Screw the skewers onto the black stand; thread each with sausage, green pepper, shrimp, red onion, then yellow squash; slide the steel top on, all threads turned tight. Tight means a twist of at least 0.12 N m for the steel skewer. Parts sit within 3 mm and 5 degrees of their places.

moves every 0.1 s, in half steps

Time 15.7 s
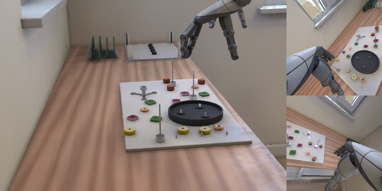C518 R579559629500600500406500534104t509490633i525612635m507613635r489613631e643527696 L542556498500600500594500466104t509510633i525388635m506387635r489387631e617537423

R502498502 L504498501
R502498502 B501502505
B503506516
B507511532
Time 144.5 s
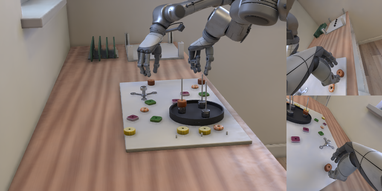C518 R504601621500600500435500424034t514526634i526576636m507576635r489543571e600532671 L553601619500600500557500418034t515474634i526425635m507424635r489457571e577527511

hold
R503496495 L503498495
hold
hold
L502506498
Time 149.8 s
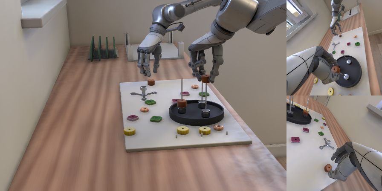C518 R504601621500600500435500424034t514526634i526576636m507576635r489543571e600531671 L544581527500600500567500426019t515468634i525433635m507433635r489454560e593509427

L504514497t499482495
Lt499482495
Lt499483495
Lt499483495
Lt499483495
R502498498 Lt499487497i499507498m500506498
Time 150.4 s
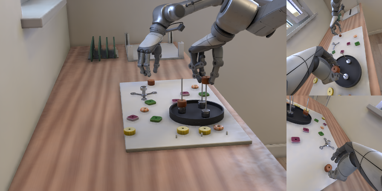C518 R504601621500600500435500424034t514526634i526576636m507576635r489543571e600531671 L544581527500600500567500426019t516468634i525433635m507433635r489454560e593510427

R502506498 L502502498t500496499i500503499m500502499
R502518498 L502498498t500501500i500499500m500499500
R502532498
R502540498 L504496497i499499500m500499500
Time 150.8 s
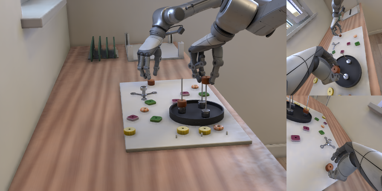C518 R504605621500600500435500424034t514526634i526576636m507576635r489543571e599533671 L543581527500600500567500426023t515470634i526431636m507431635r489454560e593510427

R504536497 L504488497500500498500t500501500i500499500m500499500
R502524498 L504476497t500502500i500497500m500497500
L502468498501500496500t499505500i500494500m500494500r500501503
R504500499 L504470497501500496500m500495500r500502506e507476507
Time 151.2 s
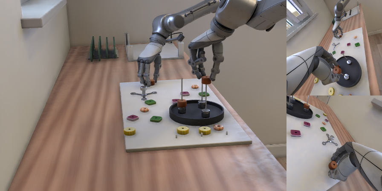C518 R504610621500600500435500424034t514526634i526576635m507576635r489543571e598536670 L544577527502600500567499426028t515472634i526428636m507428635r489454561e594507427

L502482498t500502500r500503507
Li500499500r500502507
R502498498 L502498498t500499500r500500505
Lt500498500i500503500m500502500r500500504
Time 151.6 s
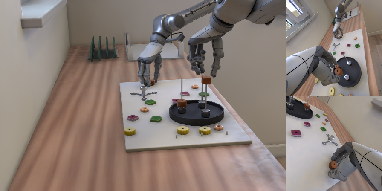C518 R504610621500600500435500424034t514526634i526576635m507576635r489543571e598536670 L544575527503600500567498426033t514474634i526424636m507425635r489457569e595505428

Ri499500500 Lt501495500i500507500m500505500
Lt501492500i500510500m500509500r500500501
Lt502489500i500511499m500511500
Lt502490501i500507500m500505500
